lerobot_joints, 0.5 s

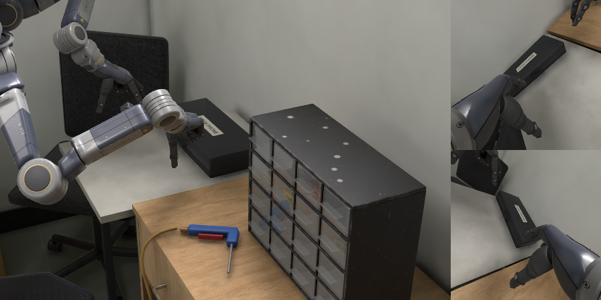R joints 59 51 -57 87 83 -80 -49, 516 -224 123, 10 18 -98, 48 85 21, 96, tips 15 -13 123, 24 106 124, 6 106 125, -10 40 66, -22 39 60. L joints 14 105 -108 123 60 -85 122, 379 38 133, 0 0 -100, -99 -14 0, 96, tips 15 12 123, 24 -106 124, 7 -106 126, -10 -40 66, -21 -40 59. Torso joints 553. Base. Camera 314 -1838 996, 17 86 -48, 98 -19 0
{"right_j1.pos": 58.7, "right_j2.pos": 50.7, "right_j3.pos": -57.5, "right_j4.pos": 87.3, "right_j5.pos": 82.5, "right_j6.pos": -80.4, "right_j7.pos": -48.7, "right_grip.pos": 100, "right_thumb_x.pos": 15.0, "right_thumb_y.pos": -12.6, "right_thumb_z.pos": 122.9, "right_index_x.pos": 23.7, "right_index_y.pos": 105.9, "right_index_z.pos": 124.2, "right_middle_x.pos": 6.5, "right_middle_y.pos": 105.9, "right_middle_z.pos": 125.1, "right_ring_x.pos": -9.9, "right_ring_y.pos": 40.1, "right_ring_z.pos": 66.3, "right_little_x.pos": -21.6, "right_little_y.pos": 38.8, "right_little_z.pos": 60.0, "left_j1.pos": 13.7, "left_j2.pos": 105.2, "left_j3.pos": -107.9, "left_j4.pos": 122.7, "left_j5.pos": 59.9, "left_j6.pos": -85.2, "left_j7.pos": 122.5, "left_grip.pos": 100, "left_thumb_x.pos": 14.8, "left_thumb_y.pos": 12.0, "left_thumb_z.pos": 123.1, "left_index_x.pos": 23.6, "left_index_y.pos": -106.3, "left_index_z.pos": 124.1, "left_middle_x.pos": 6.8, "left_middle_y.pos": -106.4, "left_middle_z.pos": 125.7, "left_ring_x.pos": -9.9, "left_ring_y.pos": -39.8, "left_ring_z.pos": 66.3, "left_little_x.pos": -21.3, "left_little_y.pos": -39.5, "left_little_z.pos": 59.2, "t1.pos": 553.4, "forward.pos": 0.0, "left.pos": 0.0, "turn_left.pos": 0.0}

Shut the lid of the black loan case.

{"done": true}
